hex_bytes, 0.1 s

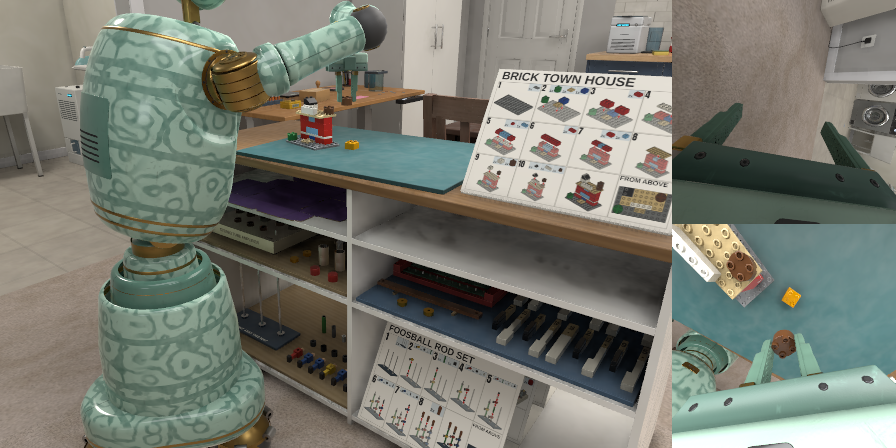R 28 198 1526, 0 100 -2, 98 1 22, 30. L -692 786 1508, -74 64 19, -49 -72 50, 110. Base. Camera 1148, 0 36 93, 100 1 0

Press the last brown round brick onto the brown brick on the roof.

9157B37F08038007E4FFF800800800800800800000800800800
